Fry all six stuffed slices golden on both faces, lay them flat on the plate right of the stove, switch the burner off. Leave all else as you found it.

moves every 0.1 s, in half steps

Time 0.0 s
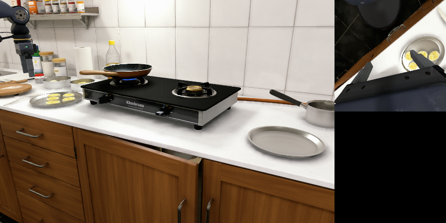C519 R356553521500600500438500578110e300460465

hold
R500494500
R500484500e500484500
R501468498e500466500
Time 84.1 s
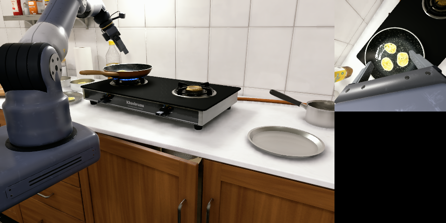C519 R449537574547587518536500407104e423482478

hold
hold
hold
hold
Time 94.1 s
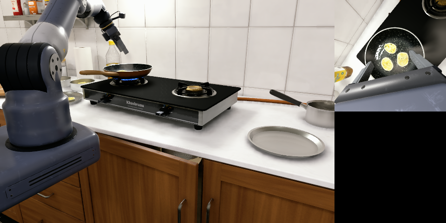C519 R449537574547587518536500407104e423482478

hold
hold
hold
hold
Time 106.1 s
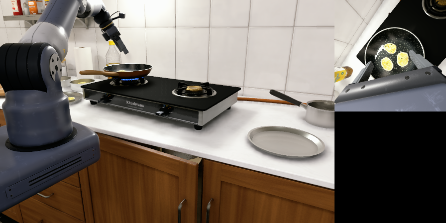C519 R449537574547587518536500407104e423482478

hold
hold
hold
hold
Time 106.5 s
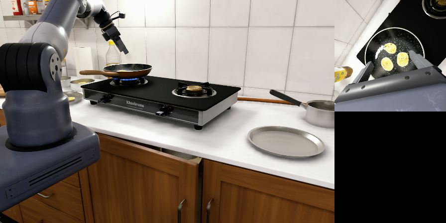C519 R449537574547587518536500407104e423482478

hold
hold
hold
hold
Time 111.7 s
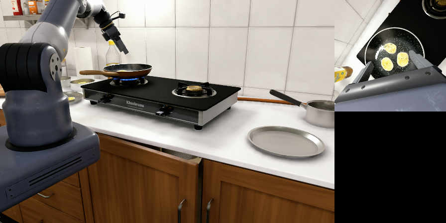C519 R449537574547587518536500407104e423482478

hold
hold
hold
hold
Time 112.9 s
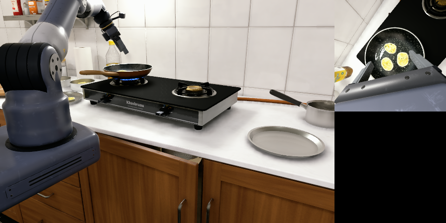C519 R449537574547587518536500407104e423482478

hold
hold
hold
hold
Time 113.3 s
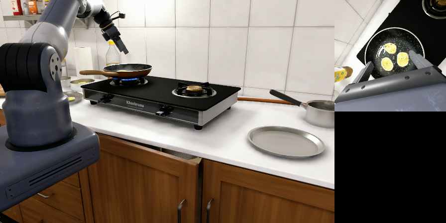C519 R449537574547587518536500407104e423482478

hold
hold
hold
hold
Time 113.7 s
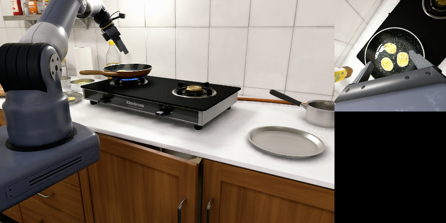C519 R449537574547587518536500407104e423482478

hold
hold
hold
hold
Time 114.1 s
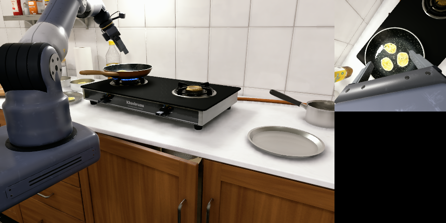C519 R449537574547587518536500407104e423482478

hold
hold
hold
hold
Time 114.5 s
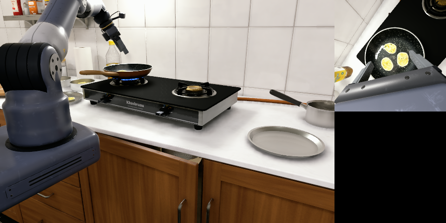C519 R449537574547587518536500407104e423482478

hold
hold
hold
hold
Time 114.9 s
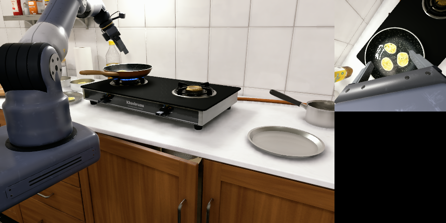C519 R449537574547587518536500407104e423482478

hold
hold
hold
hold
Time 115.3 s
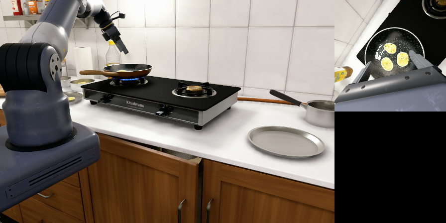C519 R449537574547587518536500407104e423482478

hold
hold
hold
hold
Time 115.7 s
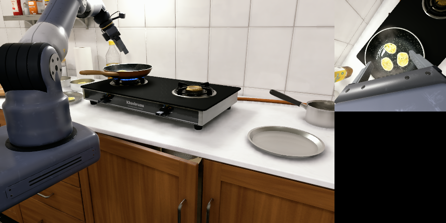C519 R449537574547587518536500407104e423482478

hold
hold
hold
hold
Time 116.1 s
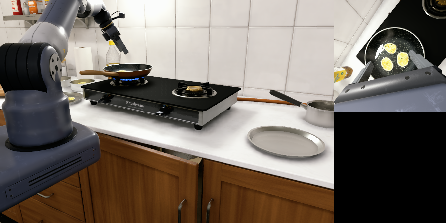C519 R449537574547587518536500407104e423482478

hold
hold
hold
hold
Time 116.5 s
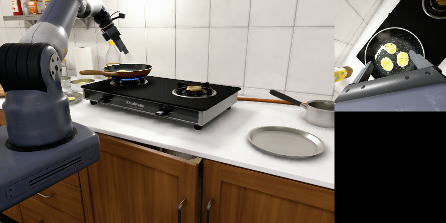C519 R449537574547587518536500407104e423482478

hold
hold
hold
hold
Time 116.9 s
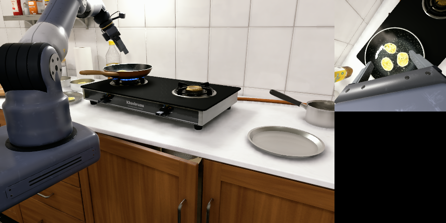C519 R449537574547587518536500407104e423482478

hold
hold
hold
hold
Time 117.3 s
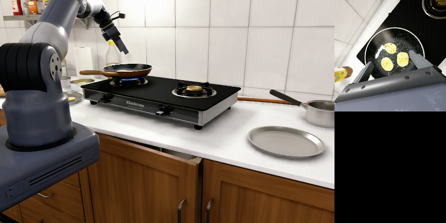C519 R449537574547587518536500407104e423482478

hold
hold
hold
hold
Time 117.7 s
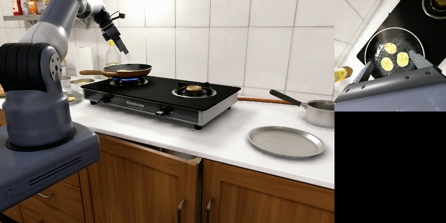C519 R449537574547587518536500407104e423482478

hold
hold
hold
hold
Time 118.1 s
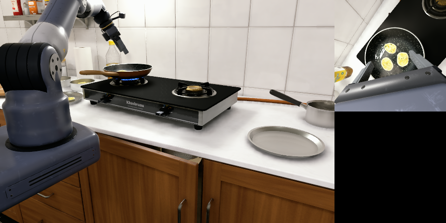C519 R449537574547587518536500407104e423482478

hold
hold
hold
hold
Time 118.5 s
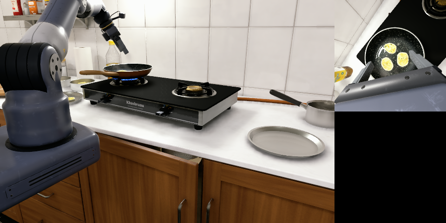C519 R449537574547587518536500407104e423482478

hold
hold
hold
hold
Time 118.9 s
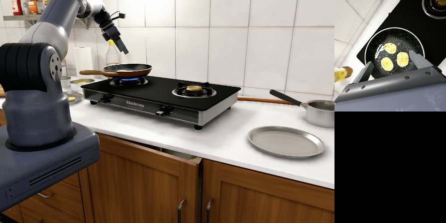C519 R449537574547587518536500407104e423482478

hold
hold
hold
hold
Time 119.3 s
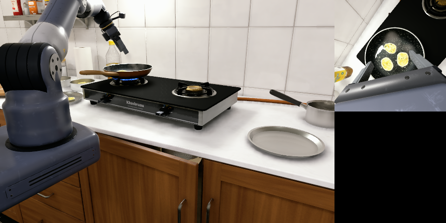C519 R449537574547587518536500407104e423482478

hold
hold
hold
hold
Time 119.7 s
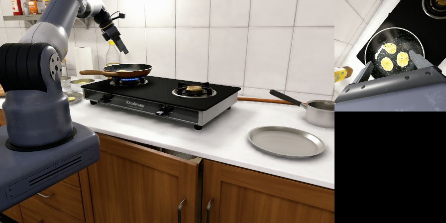C519 R449537574547587518536500407104e423482478

hold
hold
hold
hold
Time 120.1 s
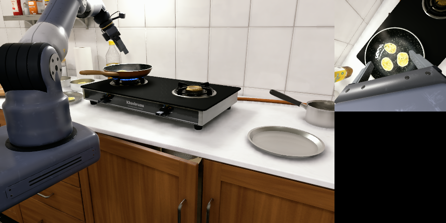C519 R449537574547587518536500407104e423482478

hold
hold
hold
hold
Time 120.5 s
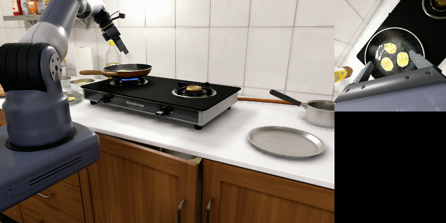C519 R449537574547587518536500407104e423482478

hold
hold
hold
hold
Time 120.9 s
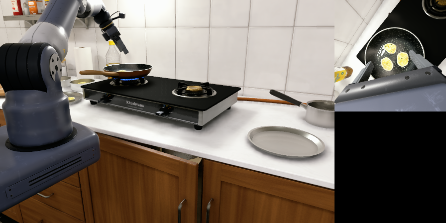C519 R449537574547587518536500407104e423482478

hold
hold
hold
hold
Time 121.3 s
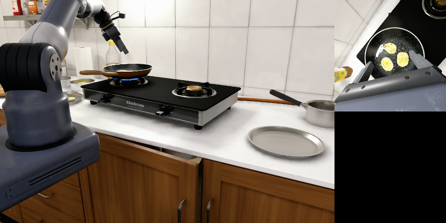C519 R449537574547587518536500407104e423482478

hold
hold
hold
hold
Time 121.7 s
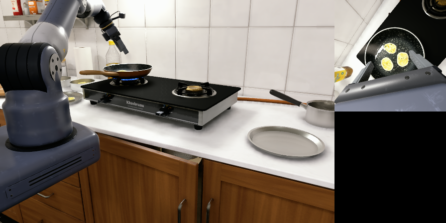C519 R449537574547587518536500407104e423482478

hold
hold
hold
hold
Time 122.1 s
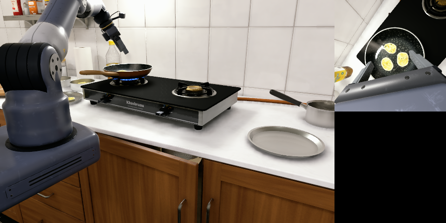C519 R449537574547587518536500407104e423482478

hold
hold
hold
hold
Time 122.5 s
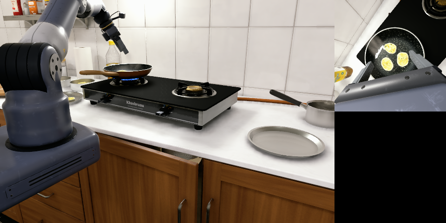C519 R449537574547587518536500407104e423482478

hold
hold
hold
hold
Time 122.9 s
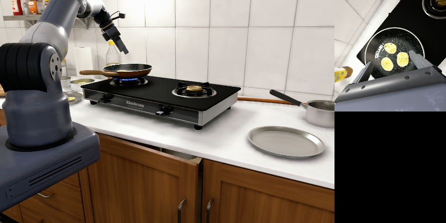C519 R449537574547587518536500407104e423482478

hold
hold
hold
hold
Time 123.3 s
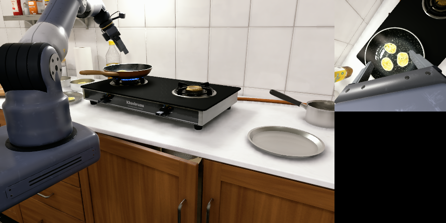C519 R449537574547587518536500407104e423482478

hold
hold
hold
hold
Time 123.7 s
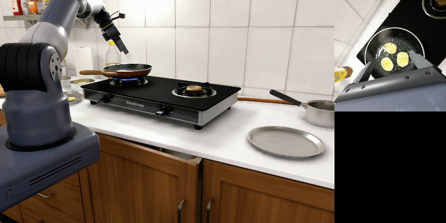C519 R449537574547587518536500407104e423482478

hold
hold
hold
hold
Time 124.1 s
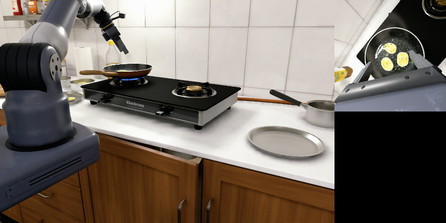C519 R449537574547587518536500407104e423482478

hold
hold
hold
hold
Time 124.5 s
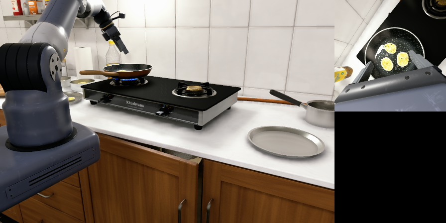C519 R449537574547587518536500407104e423482478

hold
hold
hold
hold
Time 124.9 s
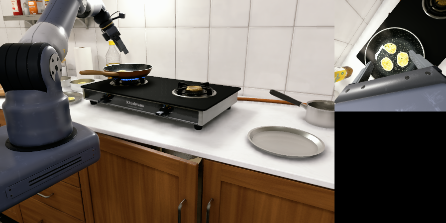C519 R449537574547587518536500407104e423482478

hold
hold
hold
hold
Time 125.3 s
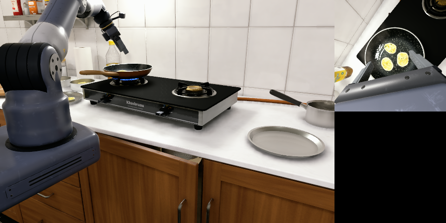C519 R449537574547587518536500407104e423482478

hold
hold
hold
hold
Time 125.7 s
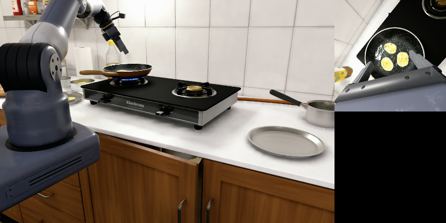C519 R449537574547587518536500407104e423482478

hold
hold
hold
hold
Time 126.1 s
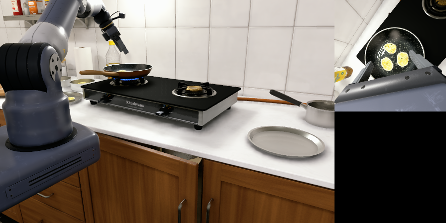C519 R449537574547587518536500407104e423482478

hold
hold
hold
hold
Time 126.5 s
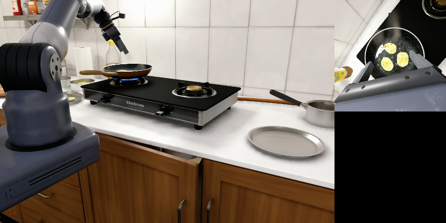C519 R449537574547587518536500407104e423482478

hold
hold
hold
hold
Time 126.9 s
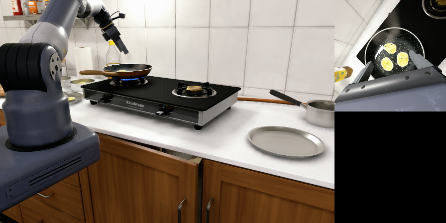C519 R449537574547587518536500407104e423482478

hold
hold
hold
hold
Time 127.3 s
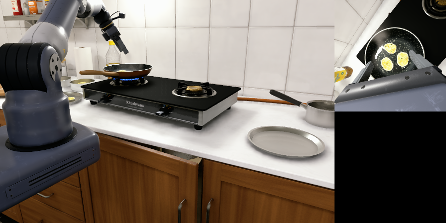C519 R449537574547587518536500407104e423482478

hold
hold
hold
hold
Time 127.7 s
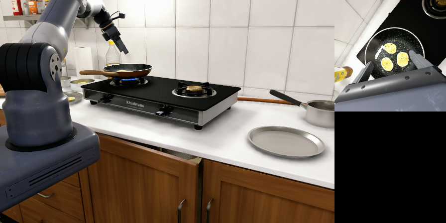C519 R449537574547587518536500407104e423482478

hold
hold
hold
hold
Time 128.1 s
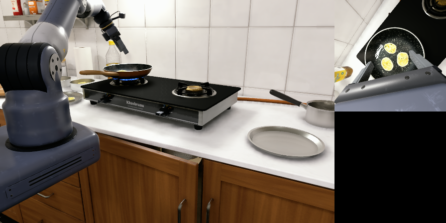C519 R449537574547587518536500407104e423482478

hold
hold
hold
hold
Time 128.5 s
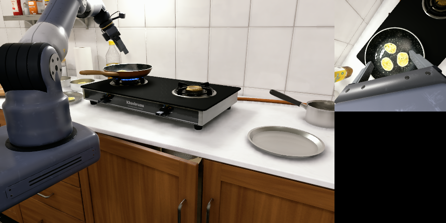C519 R449537574547587518536500407104e423482478

hold
hold
hold
hold
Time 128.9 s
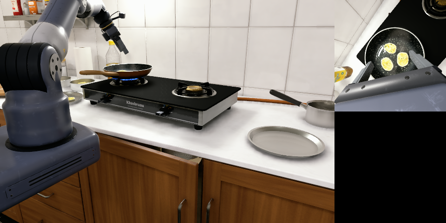C519 R449537574547587518536500407104e423482478

hold
hold
hold
hold
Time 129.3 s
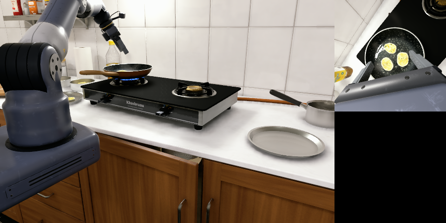C519 R449537574547587518536500407104e423482478

hold
hold
hold
hold
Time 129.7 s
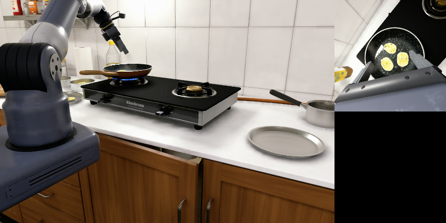C519 R449537574547587518536500407104e423482478

hold
hold
hold
hold
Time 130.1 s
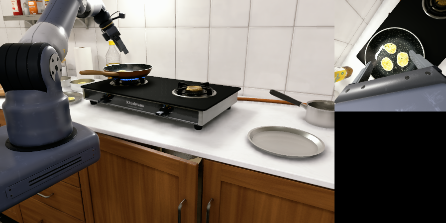C519 R449537574547587518536500407104e423482478

hold
hold
hold
hold
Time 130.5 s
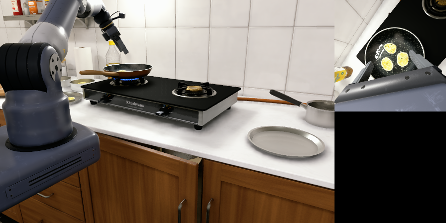C519 R449537574547587518536500407104e423482478

hold
hold
hold
hold
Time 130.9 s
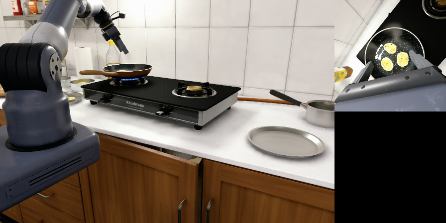C519 R449537574547587518536500407104e423482478

hold
hold
hold
hold
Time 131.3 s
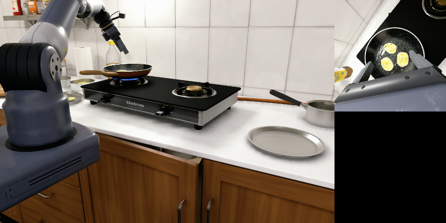C519 R449537574547587518536500407104e423482478

hold
hold
hold
hold
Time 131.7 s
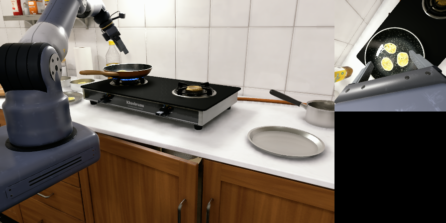C519 R449537574547587518536500407104e423482478

hold
hold
hold
hold
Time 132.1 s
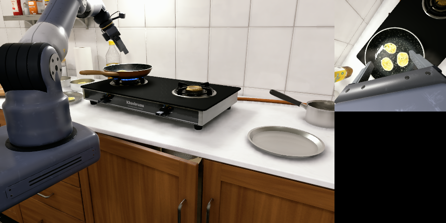C519 R449537574547587518536500407104e423482478

hold
hold
hold
hold
